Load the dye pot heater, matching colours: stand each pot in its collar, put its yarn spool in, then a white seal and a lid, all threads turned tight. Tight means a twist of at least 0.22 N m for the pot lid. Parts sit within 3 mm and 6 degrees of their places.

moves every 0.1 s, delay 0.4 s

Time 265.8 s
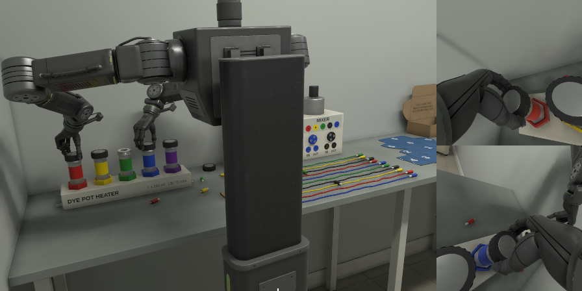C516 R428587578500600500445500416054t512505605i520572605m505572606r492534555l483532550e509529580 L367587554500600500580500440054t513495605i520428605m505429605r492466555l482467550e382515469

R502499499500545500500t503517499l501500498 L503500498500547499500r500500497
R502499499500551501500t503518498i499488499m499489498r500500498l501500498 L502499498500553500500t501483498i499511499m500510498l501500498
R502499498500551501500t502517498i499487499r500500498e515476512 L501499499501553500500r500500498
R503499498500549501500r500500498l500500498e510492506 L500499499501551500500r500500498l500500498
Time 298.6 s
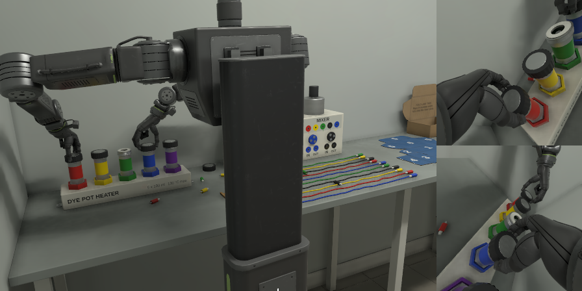C516 R429588579500600501406501467052t513507605i520572605m505572605r492533550l482533545e521525589 L367588554500600500495500400052t516493605i519428606m504429605r492466550l482467545e382513465

R502499499500494500500e500502499 L503498499500493500500
Rr499501499l500500499 Lt490481497m502507498r500499499
L502498499
hold
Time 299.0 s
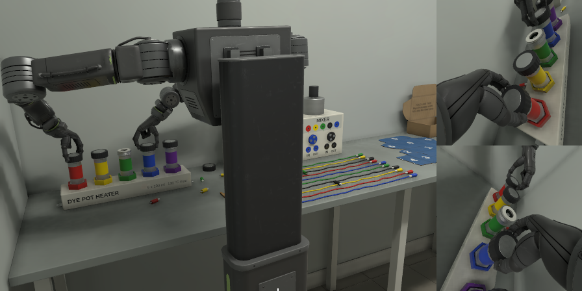C516 R429589578501600501400501497052t513507605i520572605m505572605r492534549l482535544e522519591 L367588554500600500462501408052t518493605i518427605m503429605r492465548l482465543e382515469

Lt497482498m502510499r500499500
Rt499517498r500501499
L501498500500503501500
L502498500500508501500
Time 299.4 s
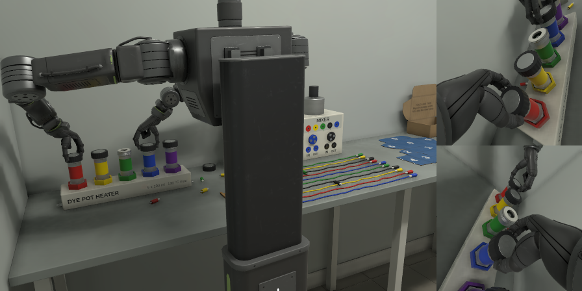C516 R429588578501600501401501489052t514508605i519573605m505572605r491535548l482535543e522519590 L367588554501600500472500404052t511493604i521428605m504428605r492465547l482465543e382514468

L502498500500512500500
L502498500500511500500
hold
L502498499
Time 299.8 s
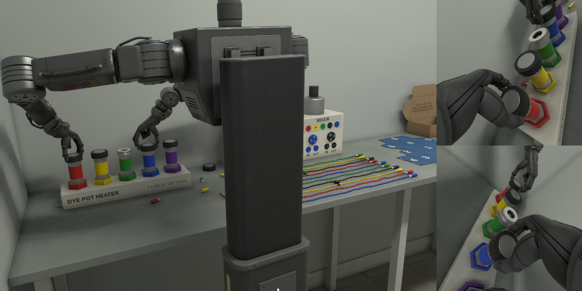C516 R429589578501600501401501488052t513508605i520573605m505572605r491536547l482535543e521519590 L367588554500600500471500404052t512493604i521428605m505428605r492464547l482465543e382514468

hold
Lt493480497m502508498
hold
R502499499500504501500
